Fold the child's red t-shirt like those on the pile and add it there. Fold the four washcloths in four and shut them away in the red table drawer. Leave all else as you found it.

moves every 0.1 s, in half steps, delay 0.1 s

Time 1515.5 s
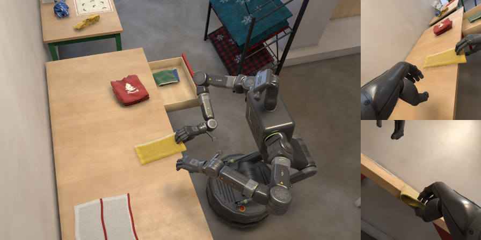C552 R518901522427559465447419474018t515532624i521565626m504565626r488563622l472564610e553863618 L525863457479597513582524448040t515480624i521426625m504426625r487425622l472424609e618816393

R501496502498500501500t500507498i500493498m500497499r500494499l500495500e496496498
R501494502t501516495i500489497m500494498r500494500l500494500
R501494502t502521492i499486495m501492497r500494500l500494500
R501494502
R503496501
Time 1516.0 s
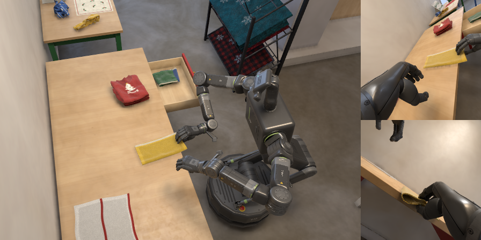C552 R518900522426558465448418475002t515542622i521559625m504559625r487557622l472557610e553863618 L525863457479597513582524448040t515480624i521426625m504426625r487425622l472424609e618816393

R504496502
R505496504i500489496
R505496504
Ri499488496r500499500
hold
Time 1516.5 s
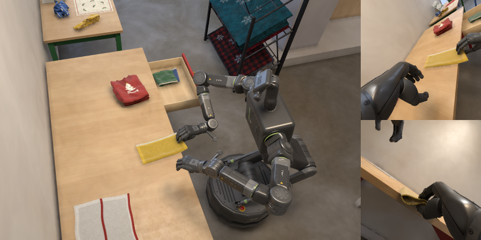C552 R519899523427558465448419475001t516543622i521559625m505559624r487555622l472556610e553862618 L525863457479597513582524448040t515480624i521426625m504426625r487425622l472424609e618816393

Rr500499500
Ri500488496m500496498l500499500
Rt502513494
Rr500499500
Rm500496499
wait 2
R506494503m500496498
R513490506501500497500t501514494
R521486513
R527484514502500496500
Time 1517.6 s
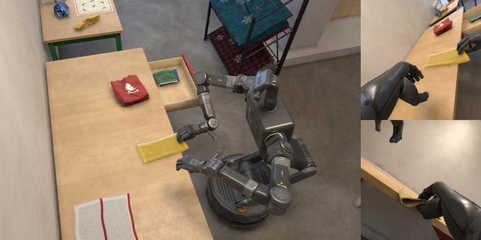C552 R521898523427559465447419475000t516543622i521558625m504558624r487553622l472555610e553862619 L525863457479597513582524448040t515480624i521426625m504426625r487425622l472424609e618816393

R531482517502500496500e505490513
R532482516501500495500e503488512
R535484517506500490500
R535484517507500484500
R535482517509500481500
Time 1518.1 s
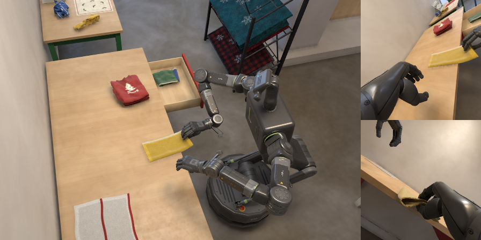C552 R528895527431564467442423472000t516543622i521558625m504558624r487553622l472555610e555859623 L525863457479597513582524448040t515480624i521426625m504426625r487425622l472424609e618816393

R530482515511500480500
R517480509512500477500
R501476502512500477500
R488472495511500475500e484448496
R482466492511500475500e482440492
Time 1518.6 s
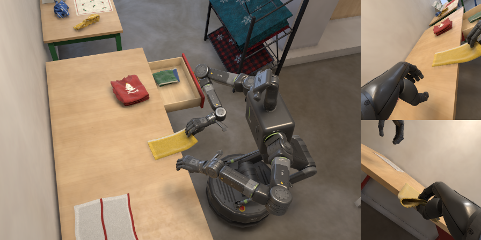C552 R533891529444579474429438466000t516543622i521558625m504557624r487553622l472555610e554851625 L525863457479597513582524448040t515480624i521426625m504426625r487425622l472424609e618816393

R477462488513500474500e482436489
R474462487513500474500e486438487
R471464487513500474500
R471470487511500475500m500496499
R471474487510500478500
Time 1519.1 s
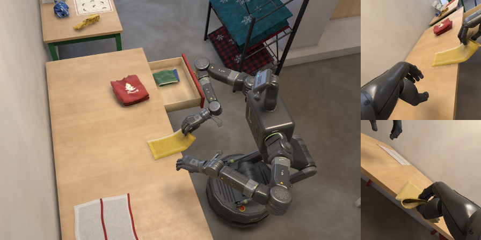C552 R527883527463591482418459460000t516543622i521557625m504557624r487553622l472555610e550837622 L525863457479597513582524448040t515480624i521426625m504426625r487425622l472424609e618816393

R471476487509500481500
R470478485509500481500i499489496r500499500l500499500
R468478484509500481500
R466482485509500481500
R466484485508500482500
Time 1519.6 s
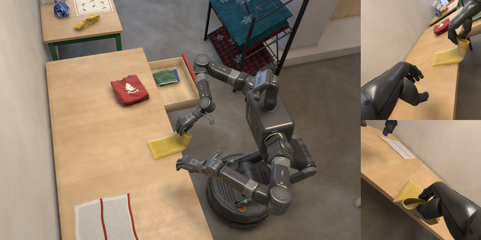C552 R520879523478597490413476458000t515542622i521557625m504557625r487553622l472555610e548830618 L525863457479597513582524448040t515480624i521426625m504426625r487425622l472424609e618816393

R466488485508502482500t502515494i499489496
R468490484508500482500e488478468
R468494484509500483500m500496498e488478468
R466498485507500484500i499488496
R465500483507500484500
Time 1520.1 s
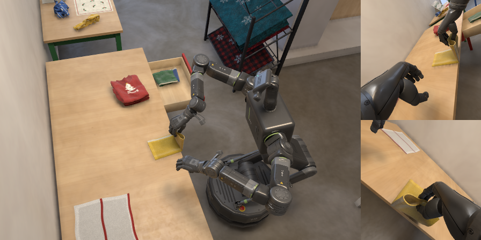C552 R512877519494600497410493457000t515542622i521557625m504557625r487552622l472554610e545825611 L525863457479597513582524448040t515480624i521426625m504426625r487425622l472424609e618816393

R465502483507500484500
R465502483508500486500r500499500l500499500
R466502485508500486500t502516494
R466504485507500484500
R466506485507500484500m500495498
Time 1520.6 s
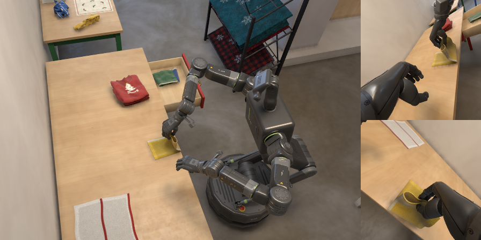C552 R503878515508600504410509457000t515542623i521557625m504557624r487552622l472554610e541824600 L525863457479597513582524448040t515480624i521426625m504426625r487425622l472424609e618816393

R466506485508500486500t502516493
R469506486506500487500i499487495
R469510486506500487500
R470514488506500487500
R470518488506500487500
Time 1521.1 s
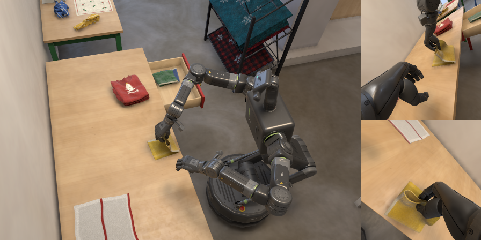C552 R495880511521597510412524458000t515543623i521557626m504556624r487551622l472554610e539827588 L525863457479597513582524448040t515480624i521426625m504426625r487425622l472424609e618816393

R472518488506500487500
R476518491506500490500
R483512494505500493500
R492504498
hold
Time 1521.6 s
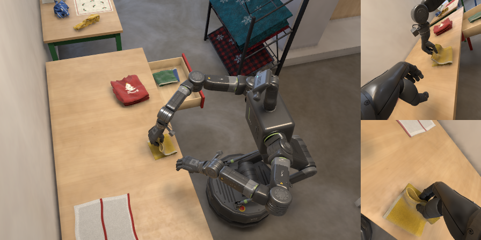C552 R489884509530594515415533459000t515542623i521557626m504556624r487551622l472554610e538829579 L525863457479597513582524448040t515480624i521426625m504426625r487425622l472424609e618816393

R501498502
hold
hold
hold
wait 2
R501498502499500498500
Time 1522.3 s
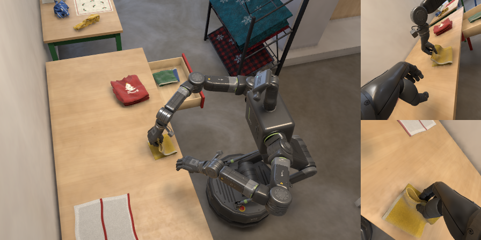C552 R489884508530594515415534459000t515542623i521557626m504556624r487551622l472554610e538829578 L525863457479597513582524448040t515480624i521426625m504426625r487425622l472424609e618816393

R495504499
R488510495501500497500
R484516493502500496500
R484516493501500495500
R484514493501500495500
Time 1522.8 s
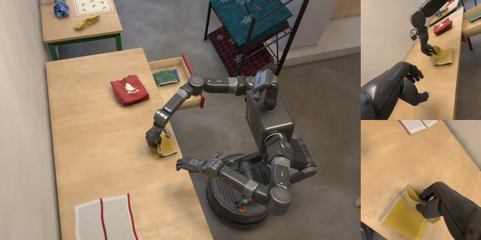C552 R486888507533593516416537460000t515542623i521557626m504556624r487551622l472554610e538832572 L525863457479597513582524448040t515480624i521426625m504426625r487425622l472424609e618816393

R485514495502500496500
R484514493502500496500
R484516493502500496500
R484514493502500496500
R487514494502500496500
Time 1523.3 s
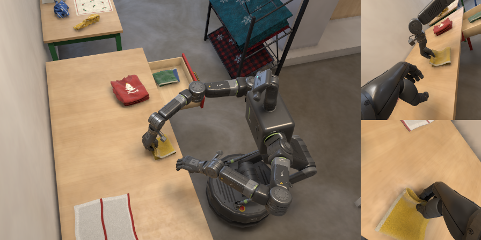C552 R482891505537591518418541460000t515542623i521557626m504556624r487551622l472554610e539834564 L525863457479597513582524448040t515480624i521426625m504426625r487425622l472424609e618816393

R492508498
hold
hold
R502498503
hold
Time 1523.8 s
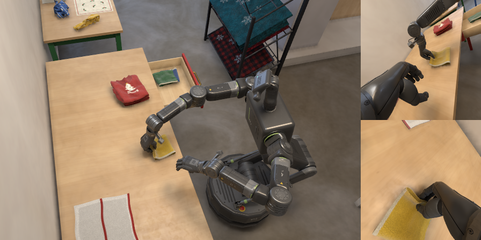C552 R481893504538591518418542461000t515542623i521557626m504556624r487551622l472554610e541836558 L525863457479597513582524448040t515480624i521426625m504426625r487425622l472424609e618816393

R501498502t502514494i499489496m501496499
R500498500t501506498i499493498m501498500r500503500l500503500
R498496501499500503500t500495501i500501500m500503501r500508500l500505500
R498496501t500491502i500503500m500504501l499509500
R498494501498500504500t500489501i500505499m500505500r500508500l499508500
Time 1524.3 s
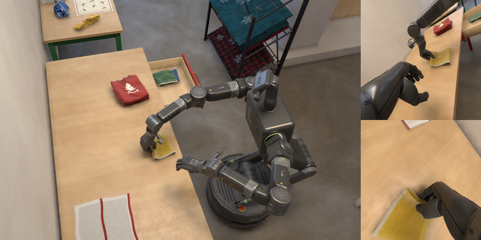C552 R480893504537591518418541461003t515540623i521557626m504558625r487556622l472557610e541836557 L525863457479597513582524448040t515480624i521426625m504426625r487425622l472424609e618816393

R497494499t500490501i500506500m500505500r500506500l500507500
R497494499t500496500i500504500m500503500
R496494500499500503500t500496500i500505500m500505500r500505500l501505500
R497494499t500497500i500504500m500504500r500504500l500504500
R496494500498500504500t500494500i500506500m500506500r500506500l500506500
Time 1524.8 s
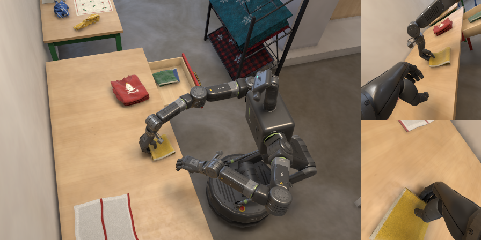C552 R479892503536592517417540460020t515529624i521565625m504565625r487565622l473567610e541836556 L525863457479597513582524448040t515480624i521426625m504426625r487425622l472424609e618816393

R497494499t500496500i500503500m500503500r500504500l500504500
R496494500t500494500i500505500m500505500r500505500l500506500
R496494498498500504500t500496500l500503500
R495492499499500505500t500495500i500505500m500506500r500505500l500505500
R496492500497500506500m500504500
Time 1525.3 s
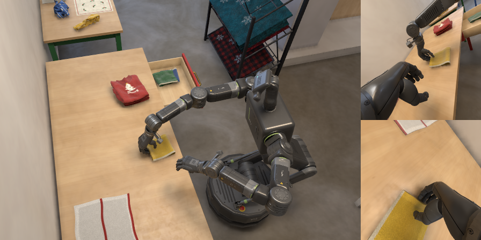C552 R477891502533593516416537460035t515522624i521572625m504572625r487572622l472574610e542836555 L525863457479597513582524448040t515480624i521426625m504426625r487425622l472424609e618816393

R496490500497500506500t500495500i500505500m500505500r500505500l500505500
R496490500497500506500
R497488499497500506500t500495500i500505500m500504500r500504500l500504500
R500482500496500509500t500496500m500503500r500503500l500503499e494486525
R504472502494500513500m500503500r500503500l500503499e491478547
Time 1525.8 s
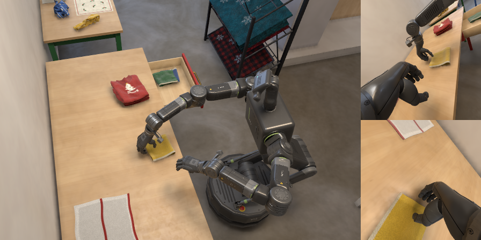C552 R475889501528595514414531459047t515516624i521578625m504578625r487578622l473581610e541835557 L525863457479597513582524448040t515480624i521426625m504426625r487425622l472424609e618816393

R508460507491500517500t500498500i500502500m500502500r500503500
R512452509489500518500l500502500
R515452510489500518500t500498500i500502500m500502500r500502500l500502500
R517460509489502518500
R519472509491500519500t500497500i500503500m500503500r500502500l500502500
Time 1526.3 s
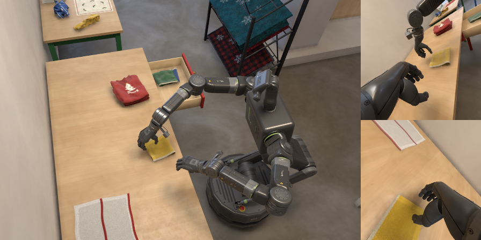C552 R476880502514599507411516457053t515513624i521581625m504581625r487582622l472584609e538828572 L525863457479597513582524448040t515480624i521426625m504426625r487425622l472424609e618816393

R524486514490500522500m500502500
R531496517490500522500t500497500i500503500m500503500r500503500l500501501
R538498522488500523500l500501500e507490568
R547498526488500523500t500497500i500503500m500503500r500503500l500502500e510490568
R557498529488500523500e513494569
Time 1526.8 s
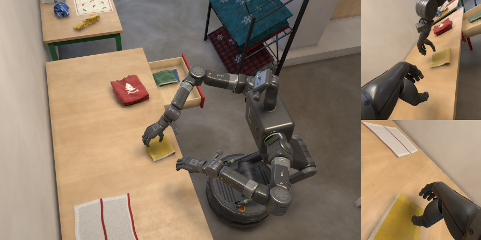C552 R484878506493600497410492457061t515509624i521585625m504585625r487586622l472587609e540824592 L525863457479597513582525448040t515480624i521426625m504426625r487425622l472424609e618816393

R565502532488500523500t500497500i500503500m500503500r500503500l500503500
R570500533488500523500
R575502537490500522500t500497500i499503500m500503500r500503500l500503499
R579500540490500522500
R566500533491498517500i500501500m500501500e517516548
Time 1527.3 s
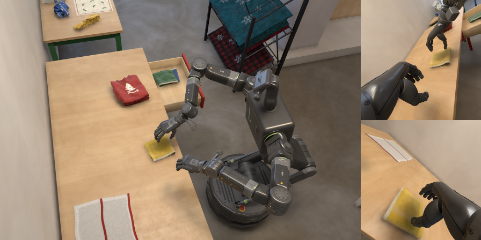C552 R498878513475596489413472459068t515506625i521589625m504589625r487589622l473590609e543826605 L525863457479597513582524448040t515480624i521426625m504426625r487425622l472424609e618816393

R538500517494498510500e509506523
hold
hold
hold
R510516506500502500500t500497500i500503500m500503500r500503500l499505498
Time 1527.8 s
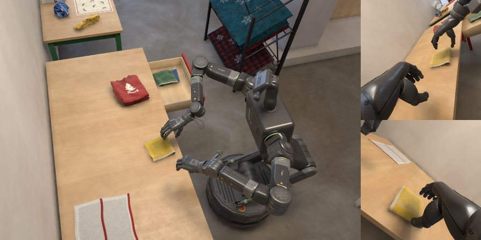C552 R504878516469594485415465459070t515505625i521589625m504589625r487590622l473589609e545829612 L525863457479597513582524448040t515480624i521426625m504426625r487425622l472424609e618816393

R518536511
R521550513500504500500t500494500i500506500m500506500r500506500l499507498
R518548511t500497500i500502500m500502500r500502500
R513544506499504498500t500494500i500506500m500506500r500506500l500507497
R507538505t500497500i500503500m500503500r500503500l500504498
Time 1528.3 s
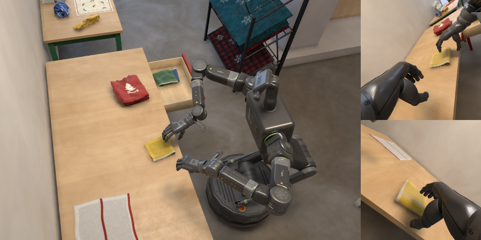C552 R508889518469594486414466462081t515499625i521595625m504595625r487595622l472596607e545836612 L525863457479597513582524448040t515480624i521426625m504426625r487425622l472424609e618816393

R505534504502502496500t500497500i500503500m500503500r500503500l500503499e498512492
R504532502504500495500e497506490
R500528500503500494500
R500526500503500494500r501500500
R498520501503500494500t501505501i500497501m500499500
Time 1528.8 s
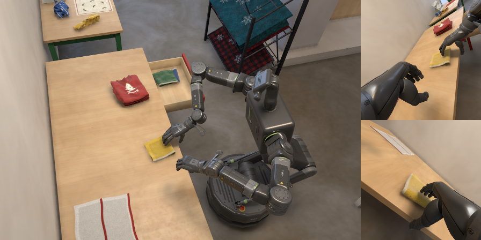C552 R508897518473595488413470462087t514496625i521598625m504598626r487598622l472599605e544839611 L525863457479597513582524448040t515480624i521426625m504426625r487425622l472424609e618816393

R501514502501500495500t501502500i500498500m500498500r500499500
R504508502498500501500i500499500m501500500r500494500l500496502
R506504503495500507500t500506501i499497500m500498500l500495502
R509504504495500512500t500502500i500496500m500495500r500498500l500498501
R510502506494500513500t500503500i500493500m500493500r500496500l500497501
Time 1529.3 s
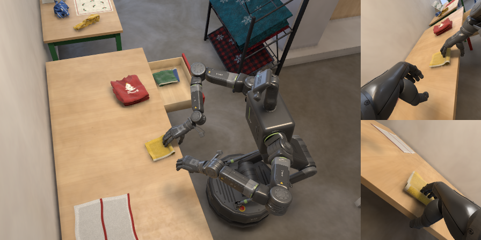C552 R509899518471595487413469462081t515501625i521596626m504596625r488593622l472594607e544840611 L525863457479597513582524448040t515480624i521426625m504426625r487425622l472424609e618816393

R513502506495500515500t500505499i500496500m500495500l500495502
R516502507495500515500t500503499i500496500m500495500r500496500l500496502
R517502506494500513500t500507500i500495500m500495500r500496500l500494501e504514507
R516500507494500513500t500504500i500493500m500493500r500496500l500495501
R516500507494500513500t500504500i500495500m500495500r500496500l500497500
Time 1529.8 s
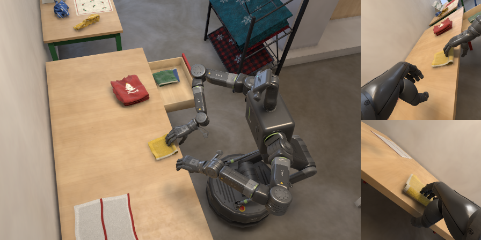C552 R511900519461590483417457464067t515507625i521589625m504589625r488588622l473587610e546845613 L525863457479597513582524448040t515480624i521426625m504426625r487425622l472424609e618816393

R516500507495500515500t500505500i500493500m500493500r500493500l499498499
R516502507494500513500t500503500r500495500l499496498
R514500508495500515500t500506500i500495500m500495500r500495500
R516500507491500517500t500503500i500495500m500495500r500495500l500500499
R513500506491500519500t500504500i500495500m500495500r500495500l500498500
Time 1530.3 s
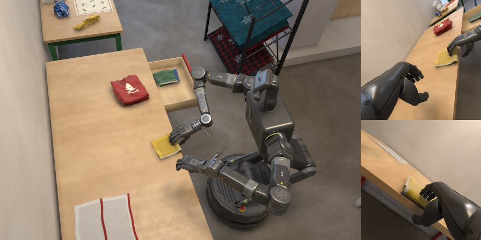C552 R515900520449583478424444467051t515514625i521580625m504580626r488580622l472579609e548851615 L525863457479597513582524448040t515480624i521426625m504426625r487425622l472424609e618816393

R509500504494500513500t500504500i500495500m500495500r500496500
Rt500501500i500499500m500499500r500496500l500496500
Rt500507499i500496499m500497499r500495500l500495500
Rt500502500i500498500m500498500r500500499l500501500
Rt500505499i500497499m500498499r500497500l500497500
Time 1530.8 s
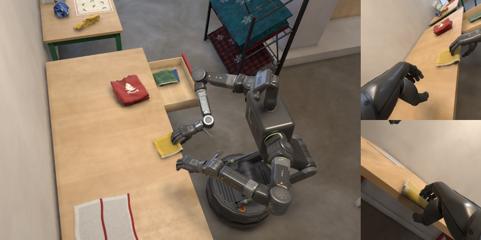C552 R515900521444579476428439468042t515519624i521576625m504576625r488573622l473575609e549854616 L525863457479597513582524448040t515480624i521426625m504426625r487425622l472424609e618816393

Rt500499500i500499500m500499500r500502500l500502500
hold
R500500500i500500501l500503500
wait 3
R505500504496500509500t500501500i500498500m500498500r500498500l500498500e501506497
R510502506491500517500t500504500i500496500m500499500r500494500l500493500
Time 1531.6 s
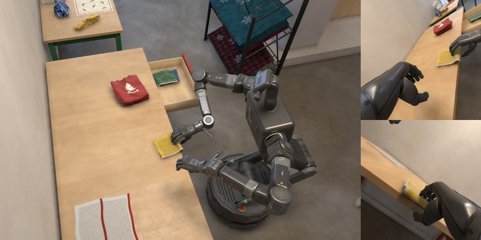C552 R515900520444579475428439468041t515519624i521575626m504575625r488575622l473578609e549854615 L525863457479597513582524448040t515480624i521426625m504426625r487425622l472424609e618816393

R513504506490500522500t500502500m500498500r500497500l500498500
R513504506490500522500t500503500i500497499m500499500r500495500l500495500
R513502506490500522500t500509498i500493498m500497499r500495500l500496500
R512502505490500522500t500504500i500495499m500495500r500496500l500496500
R509502504492500521500i500496500e505524493
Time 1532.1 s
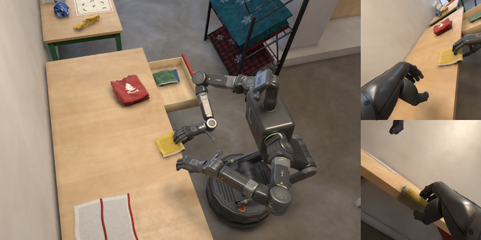C552 R517901521431565469440424474030t515526623i521570625m504572625r488568622l473570609e551860616 L525863457479597513582524448040t515480624i521426625m504426625r487425622l472424609e618816393

R507504505492500521500t500500501i500497501m500496501r500498500l500498500e504520491
R505500504493500516500t500499500i500501500m501500500r500497500l500497500
R504500502494500510500t500505499i500497499m500498499r500496500l500496500
R503496501497500506500t500501501i500496500m500497500r500498499l500498500
R503494501499500505500t500501500i500499500m500499500r500498499l500498500
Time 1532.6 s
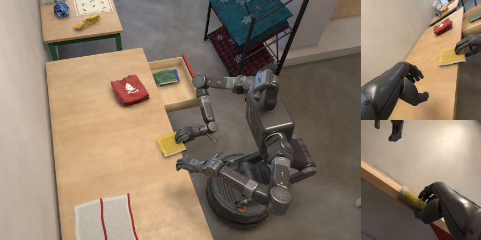C552 R518901522422553466451415479025t515528624i521568625m504569625r488565622l473566609e552865615 L525863457479597513582524448040t515480624i521426625m504426625r487425622l472424609e618816393

R503494501499500505500t500508498i500495499m500497499r500498500l500498500
R502494503498500504500t501518494i499490497m500494498r500496500l500497500
R502494503498500504500t502520494i499489497m500493498
R504494502498500504500
R504496502498500504500t501509497i500492498m500497499r500498500l500498500
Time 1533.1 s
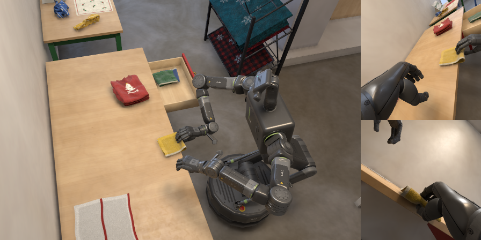C552 R518899522421550465455413480006t516541621i521562624m504562624r488561622l473563609e552865615 L525863457479597513582524448040t515480624i521426625m504426625r487425622l472424609e618816393

R504496502m500497499r500498500
Rt501508497i500491497m500496499r500498500l500498500
R504496502t501509497i500490497r500498500l500498500
Rm500496499
Rr500498500
Rt501510496i499490497m500495499l500499500
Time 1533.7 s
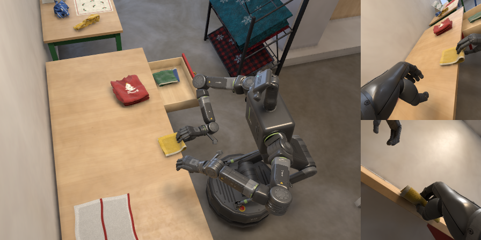C552 R519899522420548465456412481004t517542621i521561625m504561624r488558622l473560609e552866615 L525863457479597513582524448040t515480624i521426625m504426625r487425622l472424609e618816393

hold
Rr500498500l500499500
Rt501511496i499489497l500499500
hold
Rm501495499r500498499l500499500
Rt501512495i500489496m501495498l500499500
R500494500502502499500i500488496
R497484499502502496500m500495498l500499500
R495470499503500494500
R490456499504500491500e492464510
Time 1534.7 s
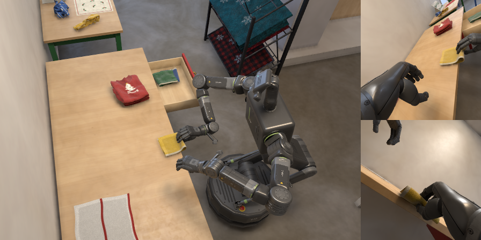C552 R519898522420549466455413480003t517542621i521560625m504560625r487556622l473558609e552865615 L525863457479597513582524448040t515480624i521426625m504426625r487425622l472424609e618816393

R489446497505500488500r500499500e489456509
R488444495505500488500e488456507
R488448495506500487500e491458508
R486448499506498487500e493454511
R484446500505498485500m500495498e496450514
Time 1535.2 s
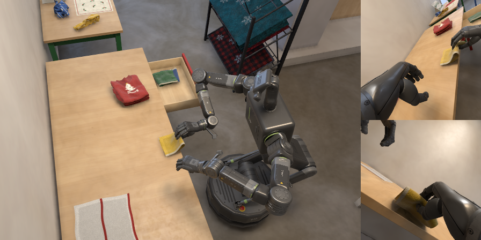C552 R516886521426559468446420476003t517542621i521560625m504560625r487555622l473557609e550853617 L525863457479597513582524448040t515480624i521426625m504426625r487425622l472424609e618816393

R481448504505498485500e498448517
R481448507506498487500t501513495r500499500e501446518
R479450512508498486500
R478448513507498484500
R474450515507498484500l500499500
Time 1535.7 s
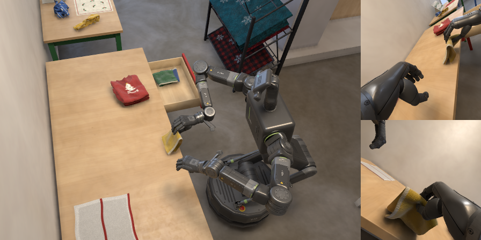C552 R511874522435570471437428471003t517542622i521560625m504559625r487555622l473557609e550841622 L525863457479597513582524448040t515480624i521426625m504426625r487425622l472424609e618816393

R479456515505498488500i499488496
R482464513504498491500
R489476509503498494500
hold
hold
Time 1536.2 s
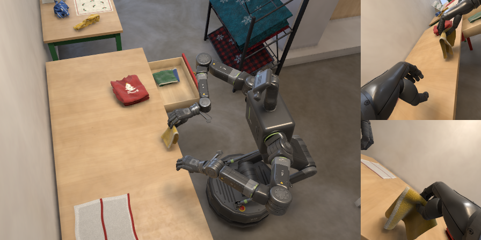C552 R506866525442576472431435467003t516542622i521560625m504559625r487555622l473556609e552834625 L525863457479597513582524448040t515480624i521426625m504426625r487425622l472424609e618816393

R501498502
hold
hold
hold
hold
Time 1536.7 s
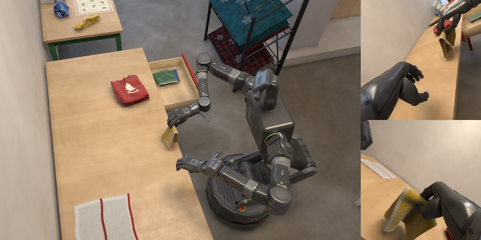C552 R506866525442577472431436467003t516542622i521560625m504559625r487555622l473556609e552834626 L525863457479597513582524448040t515480624i521426625m504426625r487425622l472424609e618816393

hold
B499495498
B497485495
B495472492
B493461488
